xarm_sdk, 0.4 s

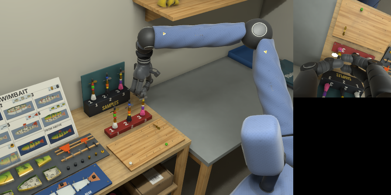R 797 -60 1050, 0 0 -100, -35 94 0, 0, tips 0 -8 157, 15 6 159, -15 6 160. Base. Camera -211 671 1937, 65 -49 -59, -57 -82 5
arm.set_servo_cartesian([796.7, -60.0, 1050.1, -180.0, 0.0, -159.6])
arm.set_gripper_position(0)
arm.move_thumb(0.0, -7.8, 157.1)
arm.move_index(15.2, 6.1, 159.3)
arm.move_middle(-15.2, 6.2, 159.6)
base.move(0.0, 0.0, 0.0)

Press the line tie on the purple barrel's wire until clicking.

arm.set_servo_cartesian([797.3, -62.0, 1040.9, -180.0, 0.0, -159.6])
arm.set_gripper_position(2)
arm.move_thumb(0.0, -0.4, 153.0)
arm.move_index(15.2, -0.2, 155.9)
arm.move_middle(-15.2, -0.6, 156.2)
